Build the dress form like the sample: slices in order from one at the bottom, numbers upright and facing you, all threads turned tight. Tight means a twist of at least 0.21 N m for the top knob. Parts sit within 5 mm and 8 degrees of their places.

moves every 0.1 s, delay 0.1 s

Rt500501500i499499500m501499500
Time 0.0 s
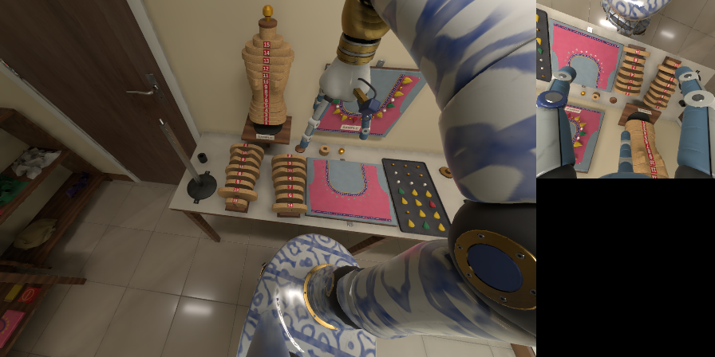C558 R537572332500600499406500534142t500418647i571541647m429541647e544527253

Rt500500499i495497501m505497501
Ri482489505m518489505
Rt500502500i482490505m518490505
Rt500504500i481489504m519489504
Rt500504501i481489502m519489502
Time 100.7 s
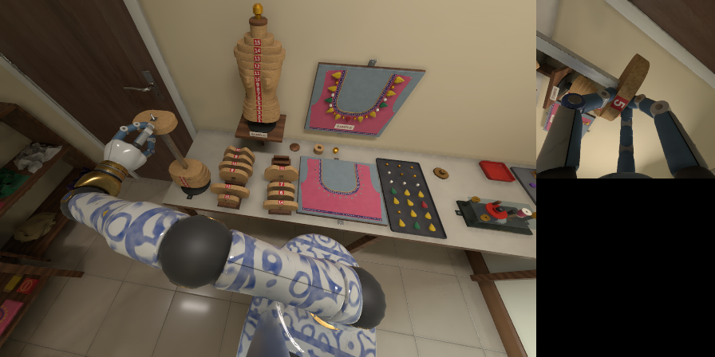C558 R412591352516504599497400504011t500477646i501507645m491507642e476567262

Rt500499500i501500500m499500500
Rt500499500i501501500m499501500
Rt500499499i502500499m499501499
R501501500t500498499i502501499m498501499
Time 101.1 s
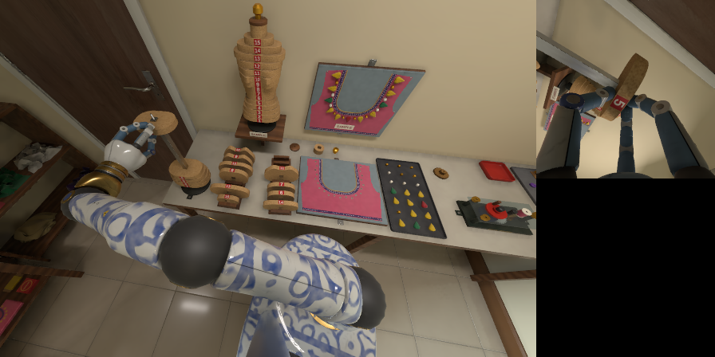C558 R412591352516504599497400504016t500474646i503508646m489508643e476568262

R501505500t500497500i503501500m498501500
R500510500i502501500
R500519500
R500528500501500500500
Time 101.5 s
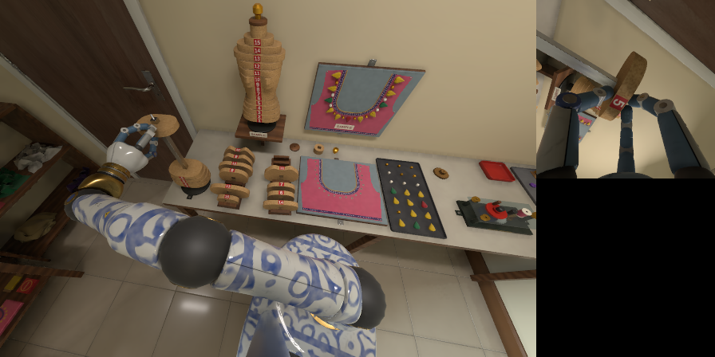C558 R412593352516504599497400504021t500471646i505509645m487509642e476568262

R500537500501500501500
R500543500501500501500t500501500
R501546500501500501500
R501547500501500501500e489526505
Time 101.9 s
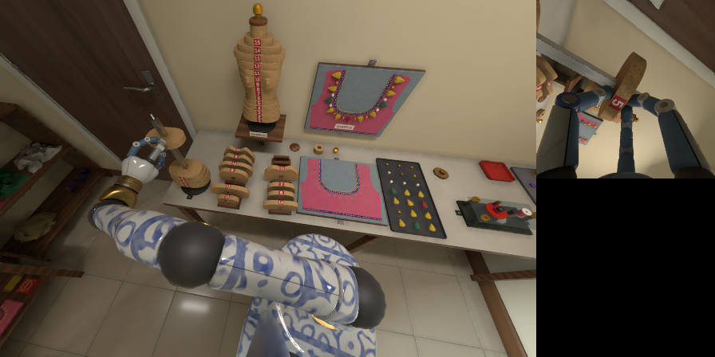C558 R412609352516502599497400503021t500471646i506509645m487509643e472575262

R500546500501500501500e490528506
R500546501501500501500
R500540500501500501500
R501533500
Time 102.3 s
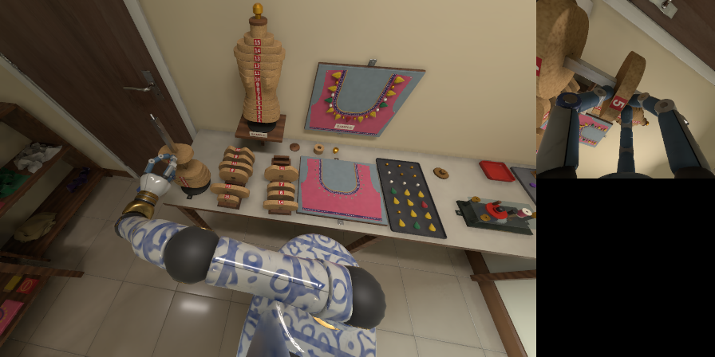C558 R412629352516500599499400501021t500472646i506509645m487509643e467588264

R500524500
R500516500500500501500
R500507500
R501502500
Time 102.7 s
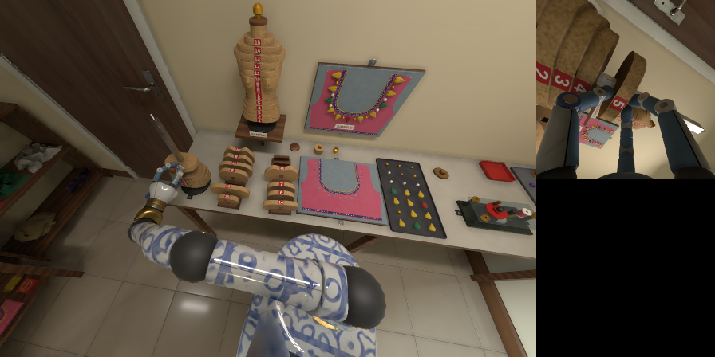C558 R412641352516500599500400500021t500472646i506509645m487509643e465596265

hold
Rt500498500
R500500500
Rt500497500
R500500499
R499501493
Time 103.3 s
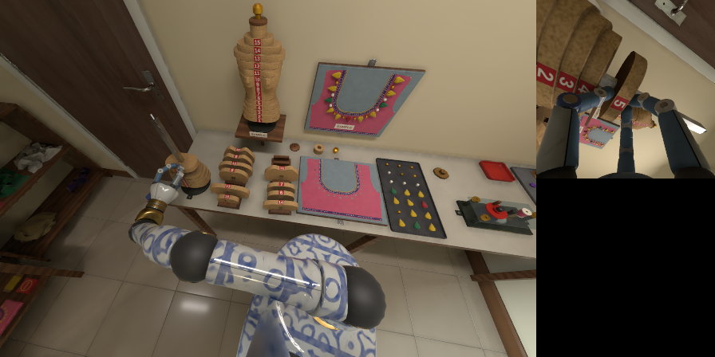C558 R412641352516500599500400500020t500473646i506509645m487509643e465596265

R498502486
R497502482
R498502482t500501500
R503500487498500500500i502500500m499500500
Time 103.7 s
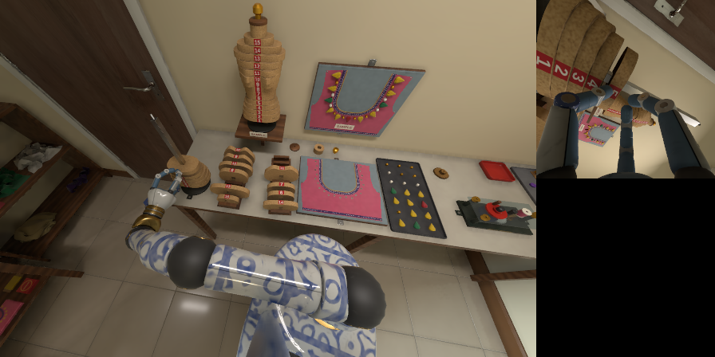C558 R411642346516500599500400500022t500470646i506509645m487509643e465596262

R510497492494500500500t500502500i509502501m496501502
R519496495489500500500t500503500i514504501m494502503
R526494495485501500500t500503500i513503501m494502503
R532492496483501500500t500503501i509502501m495502502
